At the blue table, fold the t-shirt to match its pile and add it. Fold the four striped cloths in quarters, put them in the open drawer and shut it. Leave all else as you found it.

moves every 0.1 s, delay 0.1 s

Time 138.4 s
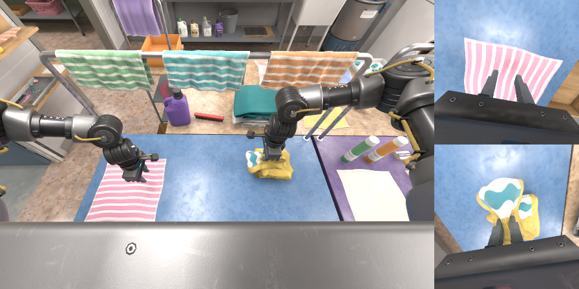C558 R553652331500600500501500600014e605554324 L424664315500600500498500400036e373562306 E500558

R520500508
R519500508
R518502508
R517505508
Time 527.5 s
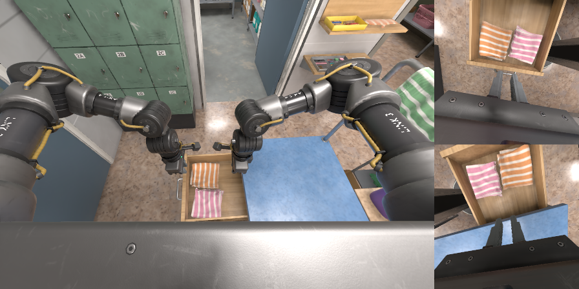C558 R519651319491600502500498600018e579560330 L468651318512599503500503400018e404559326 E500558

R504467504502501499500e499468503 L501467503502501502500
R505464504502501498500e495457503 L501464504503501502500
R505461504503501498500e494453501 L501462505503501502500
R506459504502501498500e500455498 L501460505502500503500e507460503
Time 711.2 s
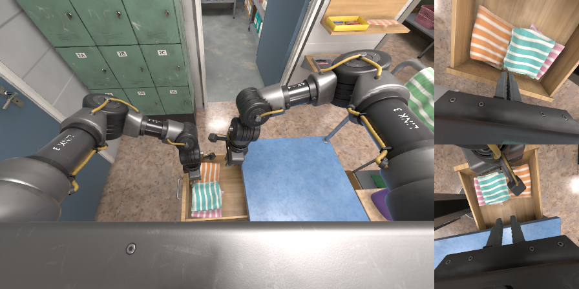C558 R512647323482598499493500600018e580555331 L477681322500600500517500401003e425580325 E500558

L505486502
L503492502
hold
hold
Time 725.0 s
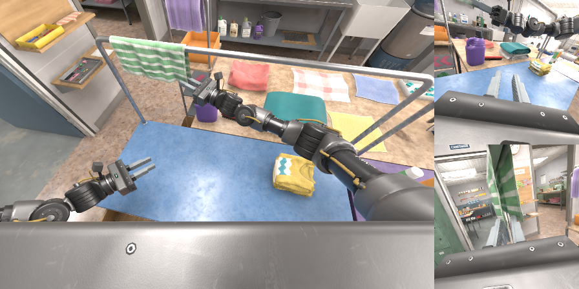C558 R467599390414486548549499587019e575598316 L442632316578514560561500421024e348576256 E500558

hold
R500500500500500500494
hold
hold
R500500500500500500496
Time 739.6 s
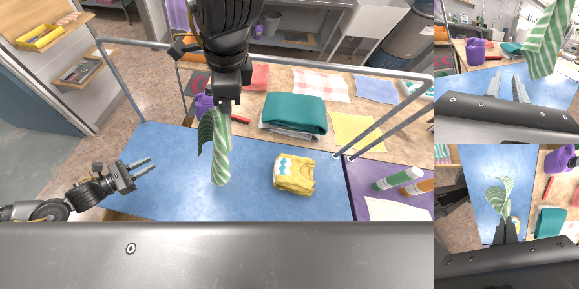C558 R507568319506599510500490599002e562480307 L442632316578514560561500421024e348576256 E500558

hold
hold
hold
hold
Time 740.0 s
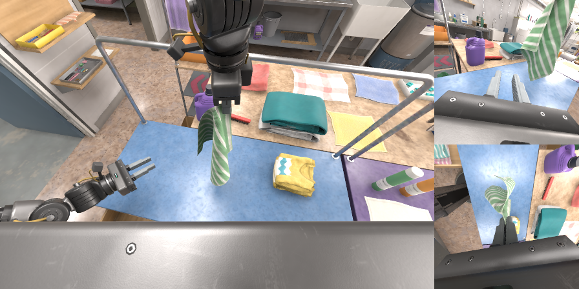C558 R507568319506599510500490599002e562480307 L442632316578514560561500421024e348576256 E500558

R501500500500502500500 L503499501500500500497
R501500501500504500500 L505498502
R502500502500506500500 L507497502
R502500502500506500500 L508497503
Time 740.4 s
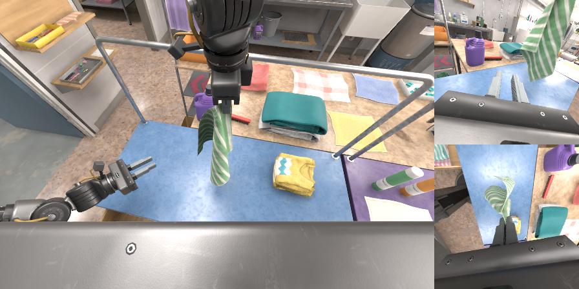C558 R507568319507599510504490599002e562480308 L443631317578514560561500421021e348576256 E500558

R502500502500506500500 L509497503
R502500503500506500500 L510497504499499500500e503503508
R503500504500506500500 L511496504
R503500504500506500500e500496496 L512495505
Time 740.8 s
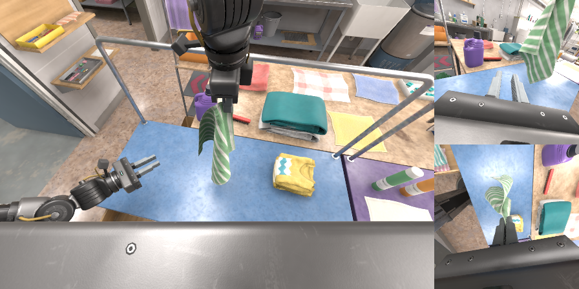C558 R508568320508599509513490599002e562481308 L447630318578515561561500421021e349577258 E500558

R504500504500506500500e499493494 L513495505
R504500505500506500500e500494494 L513495505
R504500505500506500500 L514495505
R505500506500506500500 L515495505
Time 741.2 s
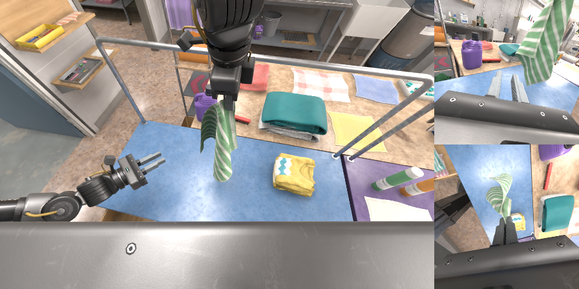C558 R509568322509599508521490597002e562479307 L452628320578515561562500421021e351579261 E500558

R505499506500506500500 L515494506500500501500
R505500506500506500500 L515494507
R505500506500506500500 L516493507
R505500506500506500500 L516494506
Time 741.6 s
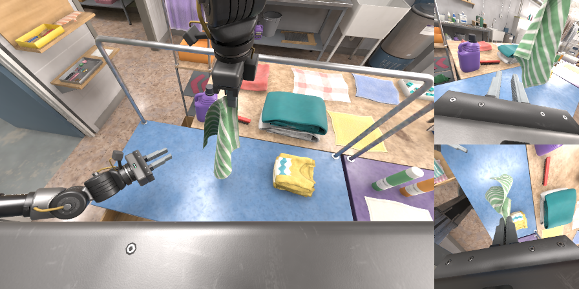C558 R511568325509599508530490595002e563479307 L458625323578515561562500421021e353582264 E500558

R505500506500506500500 L516494506499500500500
R505500506501506500500 L516494506
R505500507501506500500 L516494506
R505500507500507500500 L516494506
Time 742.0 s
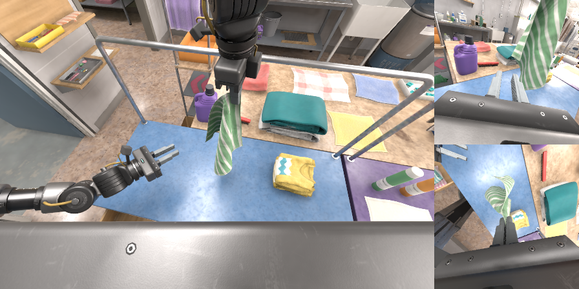C558 R513568327510599507538490592002e565480307 L465623325578516561562499421021e356585269 E500558

R505500506500507500500 L515494506
R504500505500506500500 L515494506500500501500
R504500505500506500500 L514495505
R504500505500506500500 L513495505e508503513
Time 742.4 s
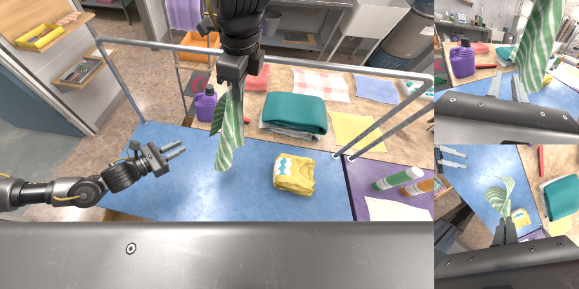C558 R515568330511599506546490588002e565481308 L471621328578516561562500421021e359588273 E500558

R504500505500506500500e500498498 L513495505
R504500504500506500500e499495496 L513495505
R503500503500506500500e499495495 L512495504499500500500
R502499503500506500500 L510495504
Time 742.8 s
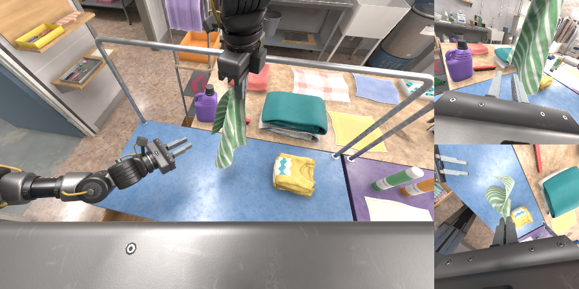C558 R517568332511599505553490584002e566480308 L477619330578516561562500421021e363589278 E500558

R502499503500506500500 L509496503
R502500502500506500500 L508497503
R501500501500506500500 L507498503
R501500501500506500500e499498499 L506498503500500501500
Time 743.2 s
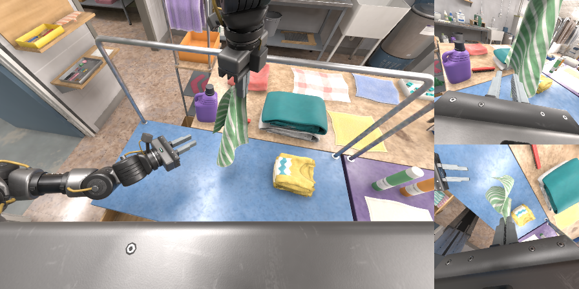C558 R517568333512599504560490579002e566480307 L480617332578517561562499421021e365590281 E500558

hold
hold
hold
hold
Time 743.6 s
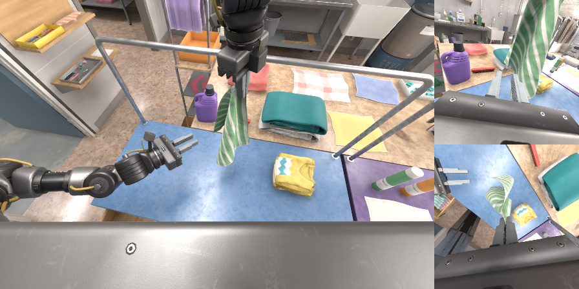C558 R517568333512599503564490576002e565480307 L481617332578517561562500421021e366591282 E500558

L501500500
hold
hold
hold
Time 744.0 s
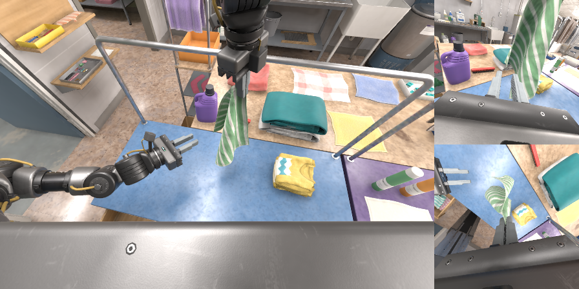C558 R517568333512599503564490577002e565480307 L482617332578517561562500421021e366591282 E500558

hold
hold
hold
hold
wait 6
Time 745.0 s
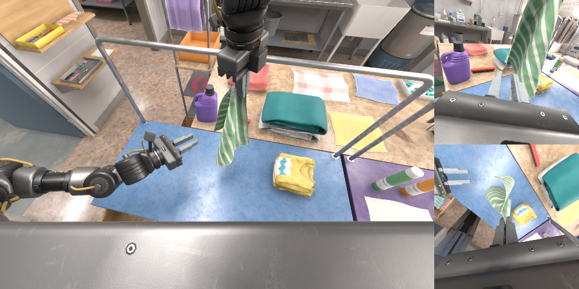C558 R517568333512599503564490577002e565480307 L482617332578517561562500421021e366591282 E500558

hold
hold
hold
hold
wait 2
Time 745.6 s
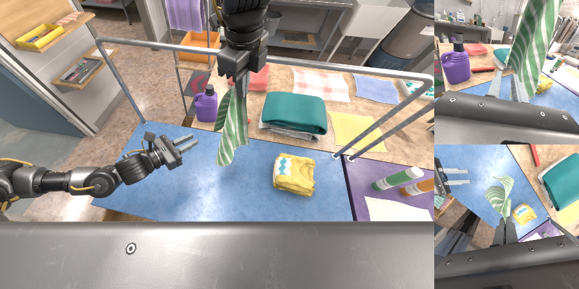C558 R517568333512599503564490577002e565480307 L482617332578517561562500421021e366591282 E500558

hold
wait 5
L504501502
L508502505
L512503507
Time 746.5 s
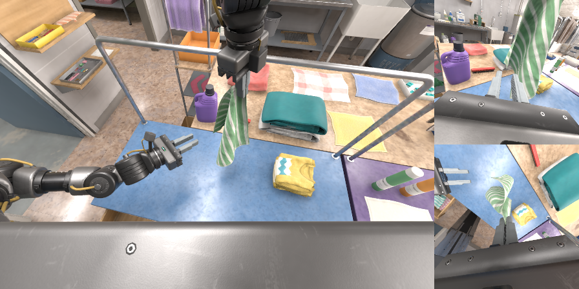C558 R517568333512599503564490577002e565480307 L482617332578517561562500421021e367591283 E500558

L515504509
L517505511
L519505512
L519505513
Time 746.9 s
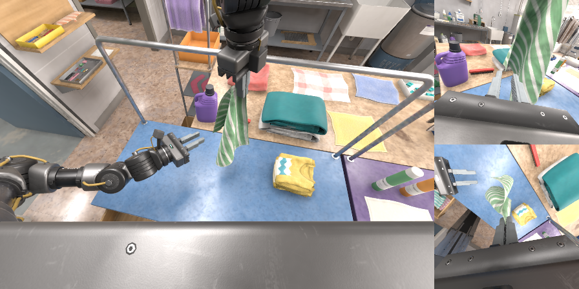C558 R517568333512599503564490577002e565480307 L488619336578517561562500421021e372594287 E500558

L520505513
L519504513
L518504513e518503515
L517504513
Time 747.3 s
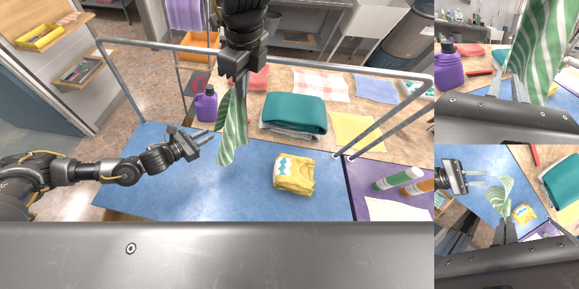C558 R517568333512599503564490577002e565480307 L496621341578517561562500421021e380598292 E500558

L515503512
L512502510
L509501508
L505501504
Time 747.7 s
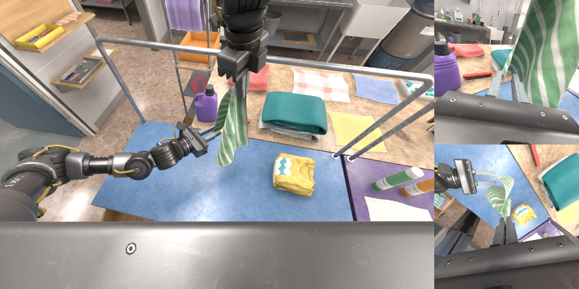C558 R517568333512599503564490577002e565480307 L502622346578517561562500421021e386599297 E500558

hold
hold
hold
L500500500500500500494
hold
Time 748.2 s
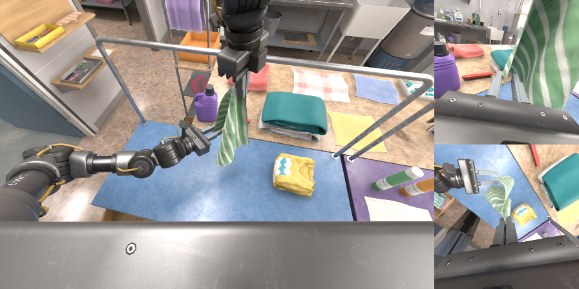C558 R517568333512599503564490577002e565480307 L503623348578517561562500421021e387599298 E500558

L500500500
L500500500500500500494
hold
L500500500500500500497
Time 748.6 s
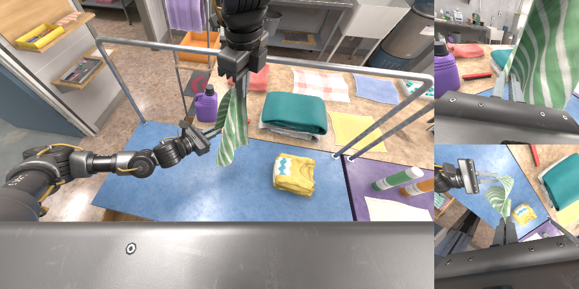C558 R517568333512599503564490577002e565480307 L503623348578517561562500421010e387599298 E500558

hold
L500500500500500500497
hold
hold
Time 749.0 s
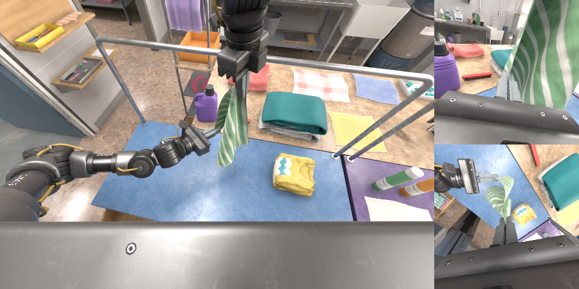C558 R517568333512599503564490577002e565480307 L503623348578517561562500421002e387599298 E500558

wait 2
L495499498500503503504
R501501499500498501500 L490498497500505506500
L487498497500506507500
R501502499500497501500 L487499498500506507500
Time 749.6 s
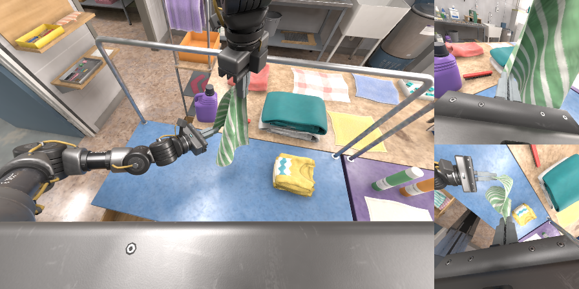C558 R518568333511599504562490578002e566480307 L501622347579521557558503419002e384596299 E500558

R501502499500497501500 L487498497500507508500
R502502499500497501500 L487498497500507508500
R502502499500497501500 L486498497500508509500
R501502499500497501500 L486498497499508509500
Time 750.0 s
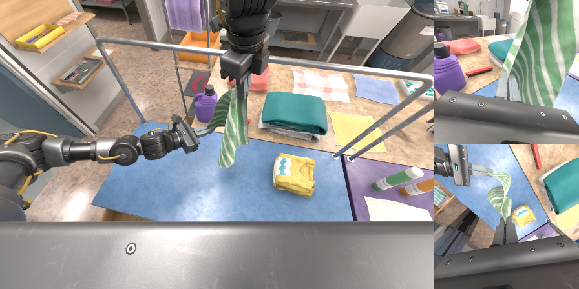C558 R518569333510599504559491580002e567480308 L495622346581530550550509414002e378587300 E500558

R500503499500497501500 L485497497500508509500
R500503499499497502500 L485497496500508509500e489471505
R501504498499497502500 L485497496500508509500
R501504498500497501500 L485496497500508510500
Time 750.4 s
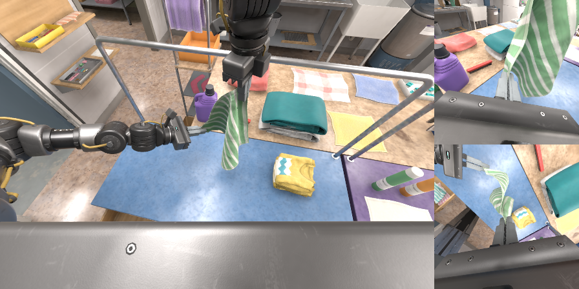C558 R518570332507600504556493583002e569481308 L489620345582540541538514409002e373576302 E500558

R501504499500497501500 L486496497500509510500
R500504498500496501500 L485496497500509510500
R500505498500496501500 L484496497499509510500
R499505497500496502500 L485495496499509511500
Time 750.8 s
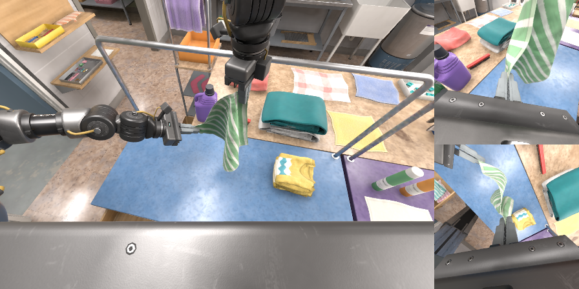C558 R518572332506600504552493585002e571482309 L483619343580551531524519405002e370565303 E500558

R499506497499497502500 L485495497500509511500
R500506497499497502500 L486495497500509511500
R500506497500496501500 L486496497500509511500
R499506497500496501500 L486495497500510511500
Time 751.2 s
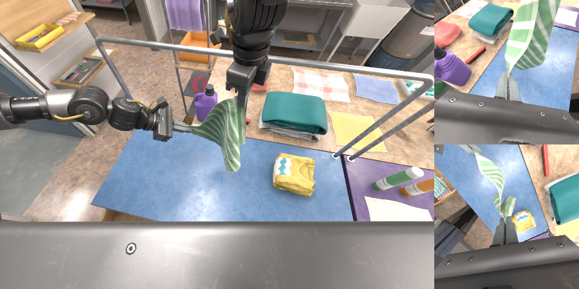C558 R518575331503600504548495588002e572483310 L476617342574563521509521403002e369556304 E500558

R498506497500496501500 L486495498500510511500
R497506496499496502500 L486494498500509511500
R498506496499496502500 L487495498499506511500
R499507496 L487495498499503511500
